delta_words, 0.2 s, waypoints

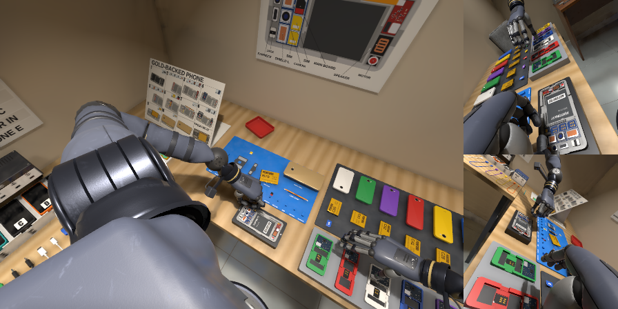R 361 626 128, -19 97 18, -70 -26 67, 96, tips 15 -12 123, 21 106 124, 4 106 125, -13 107 122, -28 104 102. L 64 665 306, 9 99 -11, -94 12 31, 5, tips 17 -33 106, 18 -62 108, 6 -43 74, -10 -40 65, -22 -39 60. Base. Head 51 51. Camera 716, 0 78 63, 100 0 0

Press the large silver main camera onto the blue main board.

R right 0 tipaway 0t500500500 L left 2 up 7 away 1 ccw 7 tipright 4 open 1t500500500i499500501m500500500l500500499 B500500500 E499500
